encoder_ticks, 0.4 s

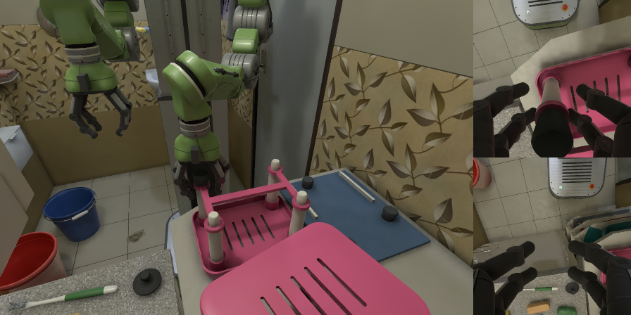R joints 1 -60 89 90 106 164 14, 335 -204 232, 0 0 -100, 0 100 0, 39, tips 18 -28 147, 18 27 146, -18 27 146, -18 -27 146. L joints -28 -4 43 69 127 138 58, 453 0 115, -1 1 -100, 14 99 1, 56, tips 18 36 146, 18 -36 147, -18 -25 149, -18 24 149. Torso joints 839. Base. Camera 901 2 487, -82 15 -55, 18 98 -1
2063,1366,3056,3069,3250,3915,2211,39,18,-28,147,18,27,146,-18,27,146,-18,-27,146,1729,1998,2541,2829,3497,3618,2703,56,18,36,146,18,-36,147,-18,-25,149,-18,24,149,839,0,0,2048

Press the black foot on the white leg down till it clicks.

2064,1365,3056,3070,3251,3915,2210,40,18,-28,147,18,28,146,-18,28,146,-18,-28,146,1729,2027,2444,2831,3578,3497,2785,56,18,36,147,18,-36,147,-18,-34,147,-18,35,147,839,0,0,2048
